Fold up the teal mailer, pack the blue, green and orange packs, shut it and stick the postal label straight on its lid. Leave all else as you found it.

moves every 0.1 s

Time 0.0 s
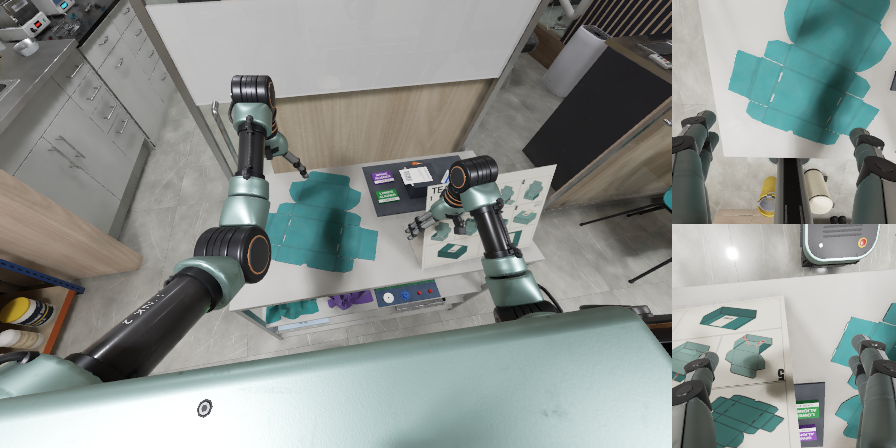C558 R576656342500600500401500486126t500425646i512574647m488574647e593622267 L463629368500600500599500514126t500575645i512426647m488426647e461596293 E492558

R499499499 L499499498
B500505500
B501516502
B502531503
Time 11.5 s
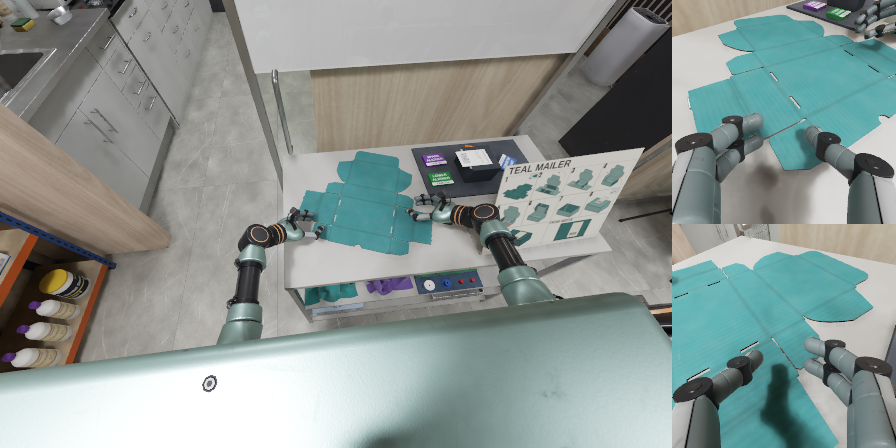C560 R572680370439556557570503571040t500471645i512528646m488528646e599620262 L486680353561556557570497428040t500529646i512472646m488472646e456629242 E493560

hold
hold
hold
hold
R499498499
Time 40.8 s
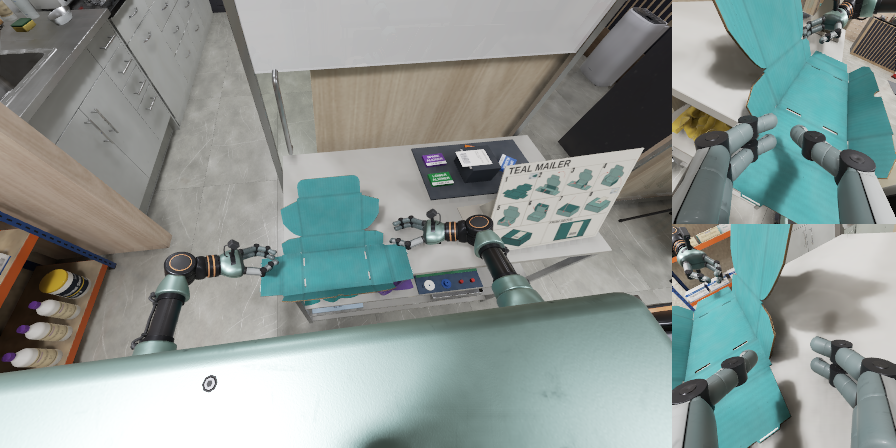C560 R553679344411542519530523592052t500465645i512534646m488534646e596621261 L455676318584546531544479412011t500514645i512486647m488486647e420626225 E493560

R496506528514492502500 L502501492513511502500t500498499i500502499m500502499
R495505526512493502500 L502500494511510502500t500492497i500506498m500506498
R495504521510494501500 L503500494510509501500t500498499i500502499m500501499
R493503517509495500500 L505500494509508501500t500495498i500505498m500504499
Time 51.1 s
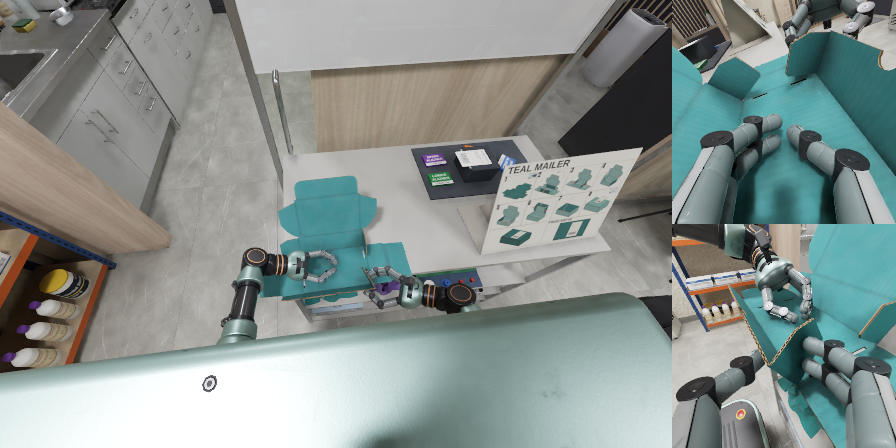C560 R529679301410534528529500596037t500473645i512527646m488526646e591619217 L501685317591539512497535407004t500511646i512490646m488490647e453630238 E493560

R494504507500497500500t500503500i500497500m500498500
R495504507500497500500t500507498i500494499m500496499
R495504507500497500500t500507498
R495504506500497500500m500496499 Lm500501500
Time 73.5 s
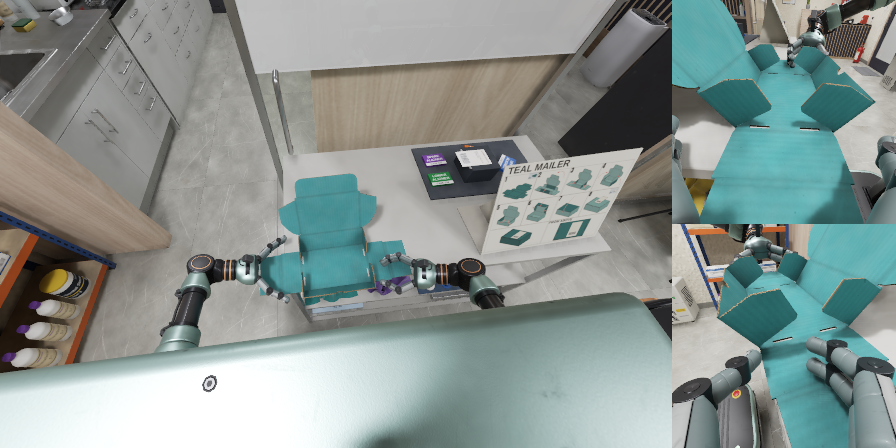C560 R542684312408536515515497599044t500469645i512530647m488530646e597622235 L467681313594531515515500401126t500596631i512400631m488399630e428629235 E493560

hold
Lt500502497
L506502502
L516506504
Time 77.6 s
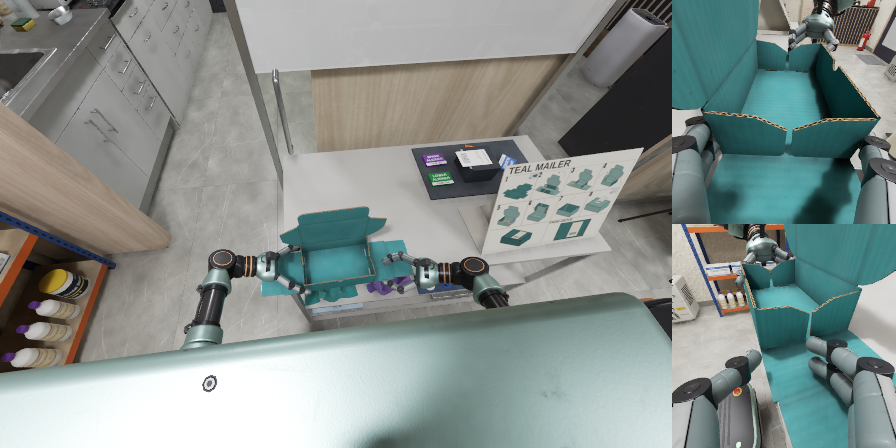C560 R544681312408537515514497599045t500469645i512530647m488533648e600621234 L480683315591539514515500401126t500579643i512432648m488432647e438630234 E493560

R508473510513494504500m500498499
R507475512516493504500m500497498
R507476514517494504500
R507475514517494504500
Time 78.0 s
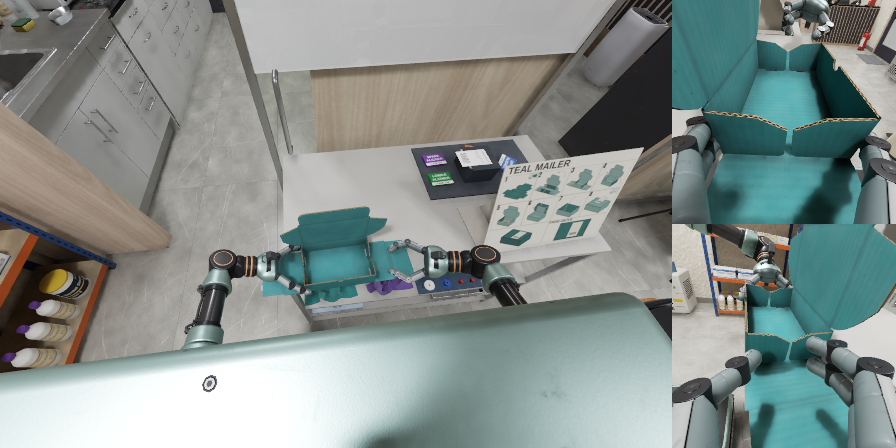C560 R547670317405528513506476597044t500469645i512530647m488530647e604619238 L480683315591539514515500401126t500580643i512432648m488432647e438630234 E493560

R506475514517494504500 L500501498499501501500
R504474514518494505500 L500501497499502501500
R500474514517494505500
R495472516517493504500 L499500496499502501500
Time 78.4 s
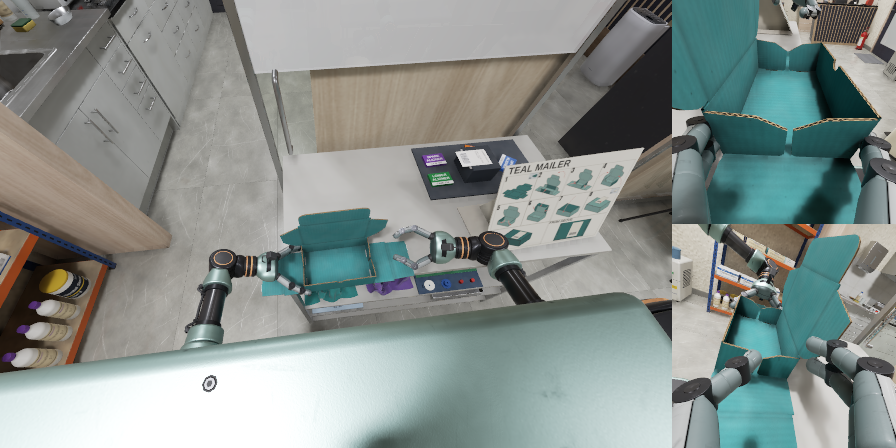C560 R548659323402519511500452588044t500469645i512530647m488530646e606618244 L480683314591539513514500401126t500580643i512432648m488432647e438630234 E493560

R490471517517493504500 L499500496499502501500
R487470517518494505500 L500501497500502500500
R486470517518494505500 L500501498
R484472515516494504500 L500500498499501501500m500525504
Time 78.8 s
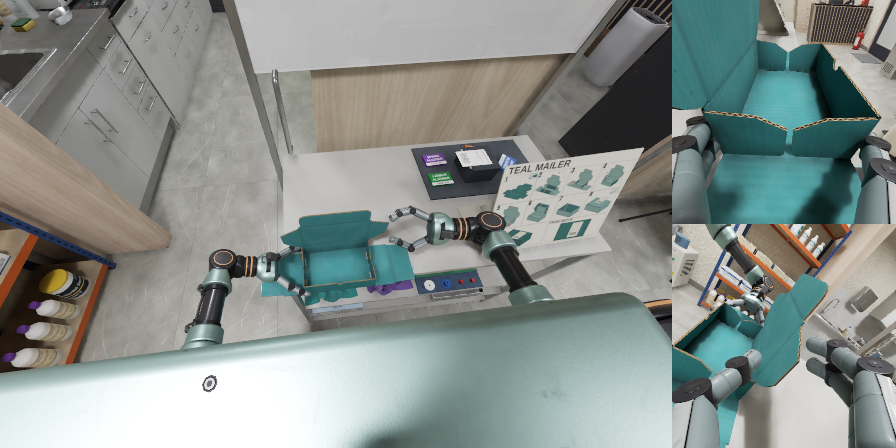C560 R543646331401510505496431572044t500469645i512530647m488530646e603619251 L480683314592538511512500401126t500580643i512432648m488432647e438630234 E493560

R479476512514495503500
R467485505511497502500
R457494497507499501500
R452499494504500501500
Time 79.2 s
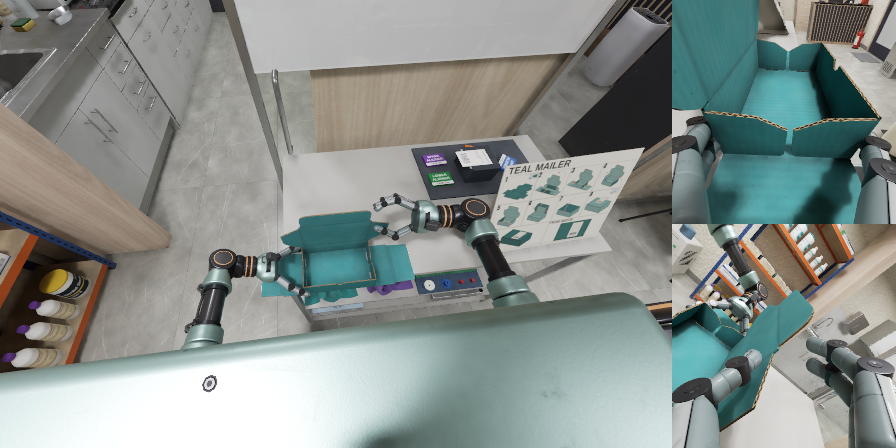C560 R530640333400506501495420560044t500469645i512530647m488530646e594623254 L480683313591539511512500401126t500580643i512432648m488432647e438630234 E493560

R455500494503500501500
R471500496
R491499498501500500500
hold
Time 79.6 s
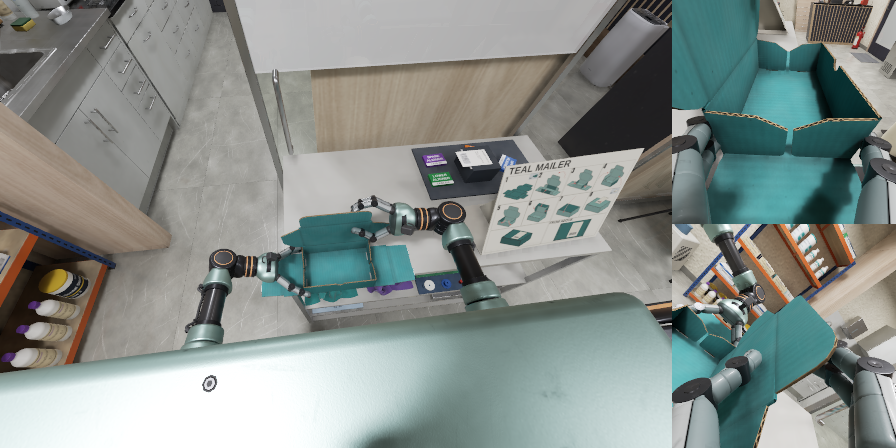C560 R518640332400505501496418557044t500469645i512530647m488530646e585627253 L480683313591539511512500401126t500580643i512432648m488432648e439630234 E493560

hold
hold
hold
hold
R500499498
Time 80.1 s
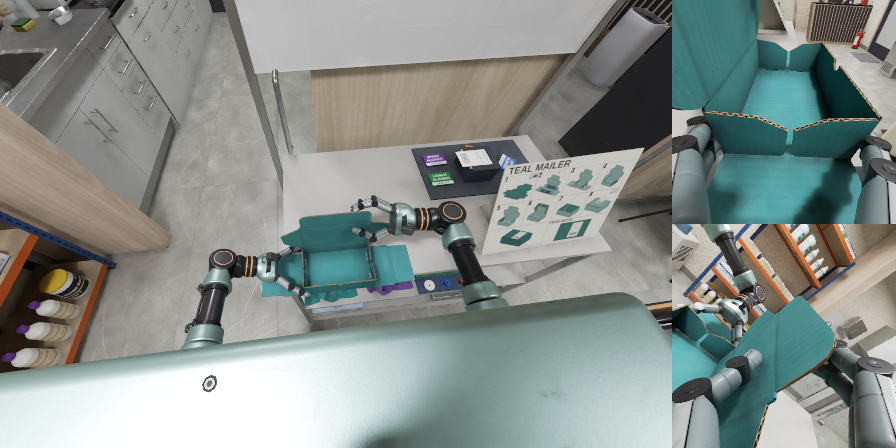C560 R518640332400505501496418557044t500469645i512530647m488530646e585627253 L480683313591539511512500401126t500580643i512432648m488432648e438630234 E493560

hold
hold
hold
R503500501508500500500
R505500503515501501500
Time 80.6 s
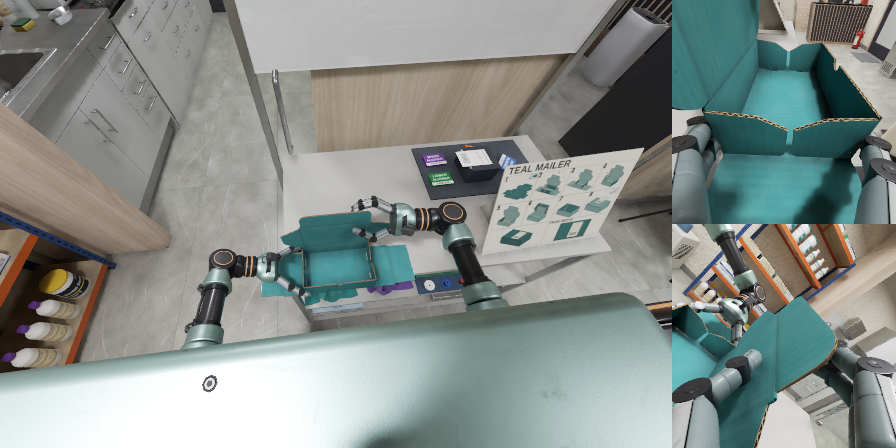C560 R518640332400505501496416553044t500469645i512530647m488530646e585627253 L480683313591539511512500401126t500580643i512432648m488432648e438630234 E493560

R504499505517503501500 Lm500526504
R501499506517504501500
R499500507517506501500
R499502509517508501500
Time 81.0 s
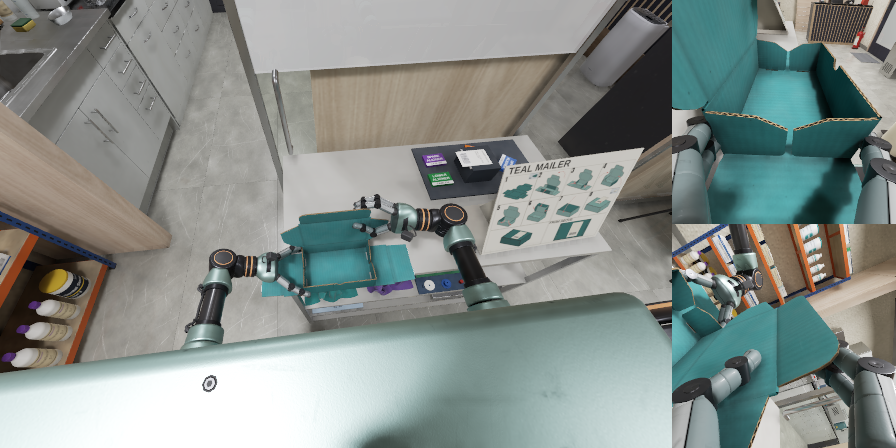C560 R519640335400502508501405531045t500469646i512531647m488530646e585627252 L480683314591539511512500401126t500580643i512432648m488432648e438630234 E493560

R499506510514510501500
R499511512511513500500 L499501498
R499517513505515499500
R499522511499516498500t500496501i500497500
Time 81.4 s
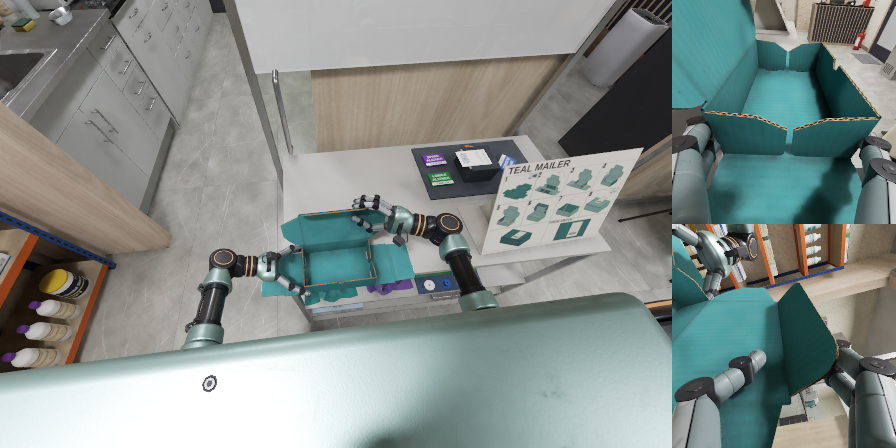C560 R518643340403499525506402518040t500475644i512533647m488530646e583628249 L480683314591539512513499401126t500580643i512432648m488432648e438630235 E493560

R499523507494515496500t500493501
R499521503492512494500t500490502i500492499
R499518498498506492500t500488502i500490498
R498515494506499491500t500486503i500488498m500498500
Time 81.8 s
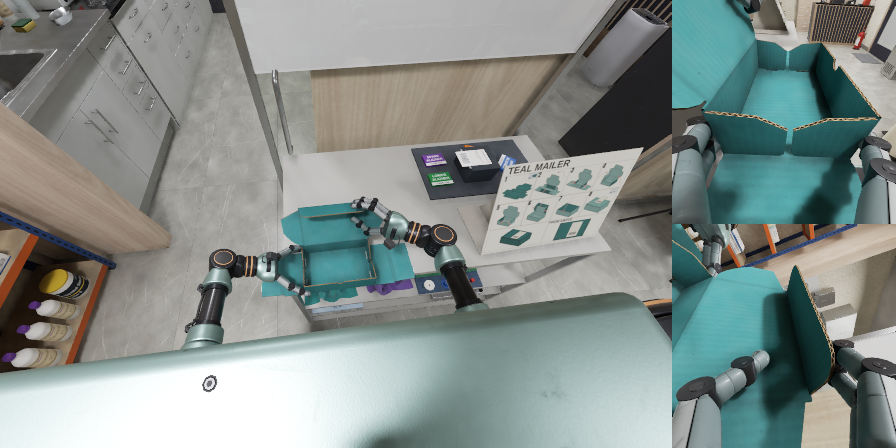C560 R518650343408507539503403524041t500477644i512536647m488534647e581628243 L480683314591539512513500401126t500580643i512432648m488432648e438630235 E493560

R498514492511495490500t500485503i500488498m500495500 Lm500527504
R498512492512493491500t500484503i500488498
R500501497505496500500t500486502i500489498m500493499
R502490503497499508500m500494499
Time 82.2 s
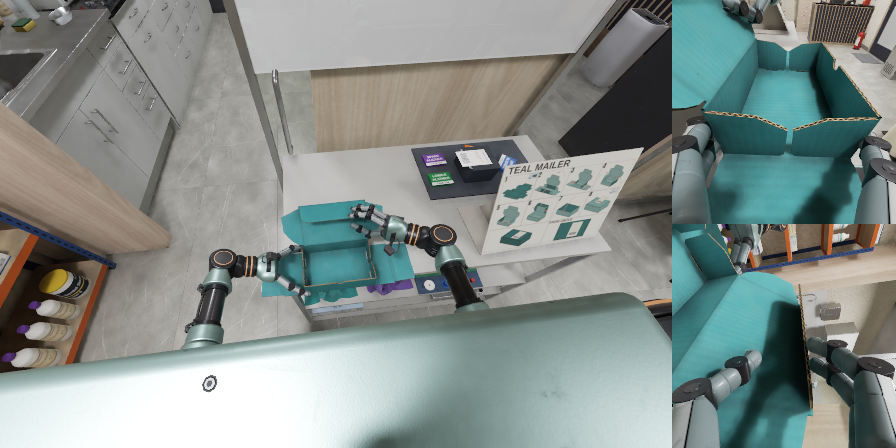C560 R518653340407510534493401511045t500469646i512530646m488532647e581628244 L480683314591539512513500401126t500580643i512432648m488432648e438630234 E493560

R503483503496498510500m500495499
R504481499499496509500t500497499i500496499
R507481494502493505500t500510498i500496499m500496499
R512481490504492502500t500519496i500492498m500492498
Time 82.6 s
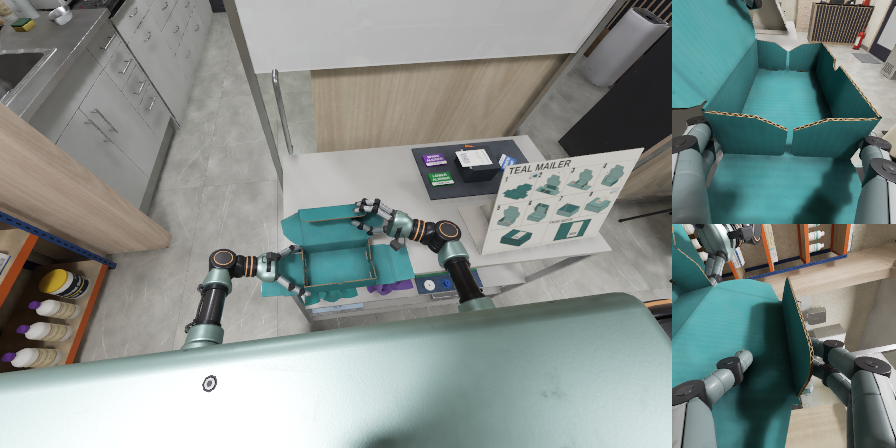C560 R520645340404499528505401514048t500461646i512526646m488526646e584628246 L480683314591539512513500401126t500580643i512432648m488432648e438630234 E493560

R524484489501493501500t500525494i500487497m500487497
R536490490496495500500t500514497i500492498m500493498 Lm500528504
R542494495495495499500i500494500m500494500
R543496499497493500500t500487504i500515503m500513503
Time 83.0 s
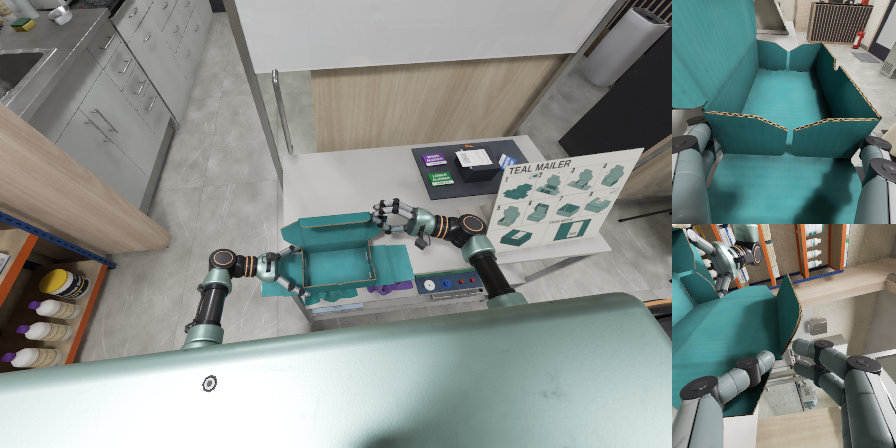C560 R533640336402500520503402517017t500482642i512516644m488516644e598623248 L480683313591539511512500401126t500580643i512432648m488433648e438630234 E493560

R542498502500492501500i500515503
R539499502501493500500
R524499501501496500500
Ri500501500
